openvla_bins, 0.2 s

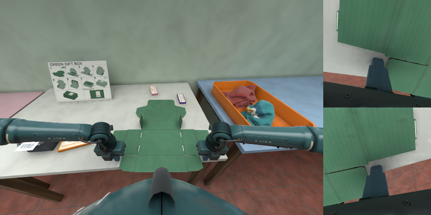R 212 244 524, 0 75 66, 100 0 0, 0. L -215 246 522, 1 75 66, 100 -1 0, 0. Base. Head 0 41. Camera 541, 0 -75 -66

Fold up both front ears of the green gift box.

128 129 128 128 128 128 0 128 129 128 128 128 128 0 128 128 128 128 128
